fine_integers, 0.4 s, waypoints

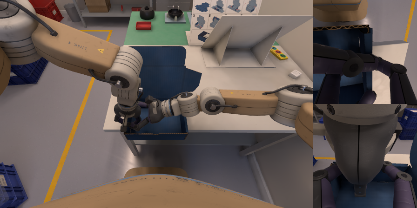R 336 111 887, 0 93 -36, 100 0 0, 37, tips 0 -32 145, 0 21 143. L 330 117 833, -1 16 -99, 0 99 16, 3, tips 0 9 143, 0 -11 144. Base. Head 0 56. Camera 93 0 1337, 56 0 -83, 0 -100 0
33625,11059,88679,-14788,-14726,-10084,3660,0,-3231,14495,0,2089,14337,33000,11705,83280,-48,-31257,-2458,288,0,856,14320,0,-1092,14375,0,0,0,-1,9789

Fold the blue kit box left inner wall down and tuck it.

33650,10801,87646,-14951,-14874,-9996,6702,0,-4308,14612,0,4132,14687,32934,11607,83339,-73,-31307,-2396,0,0,398,14205,0,-281,14171,57,41,5,22,9781
